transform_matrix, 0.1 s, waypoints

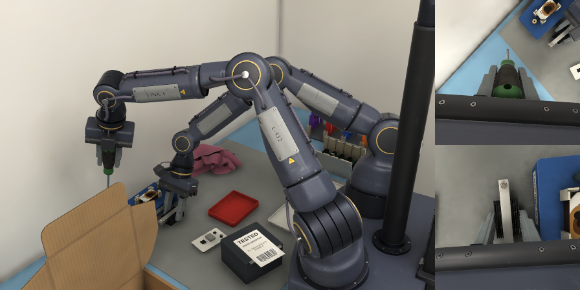R 574 90 19, 3 38 -93, 100 -8 0, 36. L 628 245 275, 29 -3 -96, -78 -58 -22, 32. Base. Camera -202 952 939, 49 -70 -52, -83 -55 -5
right matrix: 0.075 0.997 0.034 0.574 0.923 -0.082 0.375 0.090 0.377 0.004 -0.926 0.019; gripper: 0.036
left matrix: 0.551 -0.783 0.289 0.628 -0.811 -0.583 -0.035 0.245 0.196 -0.216 -0.957 0.275; gripper: 0.032
base: 0.000 0.000 0.000

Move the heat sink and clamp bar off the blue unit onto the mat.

right matrix: 0.079 0.996 0.029 0.574 0.925 -0.084 0.370 0.090 0.371 -0.002 -0.929 0.019; gripper: 0.047
left matrix: 0.554 -0.784 0.279 0.629 -0.811 -0.584 -0.030 0.245 0.186 -0.210 -0.960 0.275; gripper: 0.000
base: 0.000 -0.001 0.001
